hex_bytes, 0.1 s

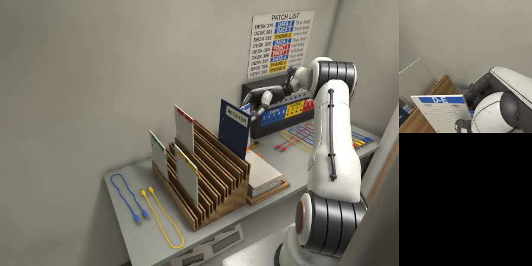R 204 485 903, -53 59 -61, -71 8 70, 11, tips 21 50 176, 34 83 178, 9 82 177, -14 60 84, -31 57 77. Base. Camera 705, -1 53 85, 100 1 0

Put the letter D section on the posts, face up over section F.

79780082680C95E7F9ECE8008008008007F08008008008008017EC8388037FA821800800800
